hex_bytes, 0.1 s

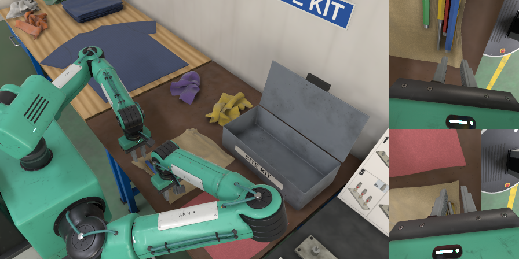R -102 967 634, -1 100 -1, -79 -1 -62, 28. L -232 967 806, 1 100 0, -79 1 -61, 26. Base. Camera 1012, -1 71 70, 100 2 0

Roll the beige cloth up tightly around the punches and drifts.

7F08038058047FF810BF67D981A802800800800C2F800800800
